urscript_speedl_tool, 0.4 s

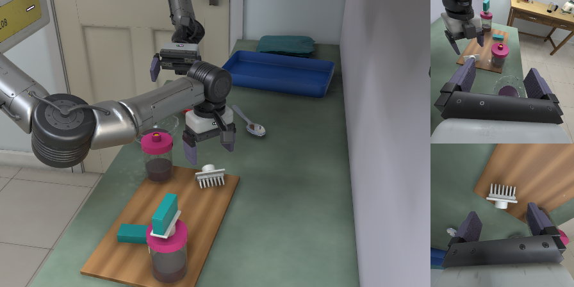R -17 593 932, -1 100 2, -85 1 -53, 88. L -109 492 1131, -17 26 -95, -98 0 18, 94. Base. Camera 690, 0 53 85, 100 1 0

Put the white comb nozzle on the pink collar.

speedl(in_tool([0.003, -0.002, 0.020, 0.00, 0.03, 0.60]), a=5) # right
rq_move(17) # right
speedl(in_tool([0.000, 0.000, 0.000, 0.00, 0.00, 0.00]), a=5) # left
rq_move(0) # left
set_base([0.000, 0.000, 0.000])
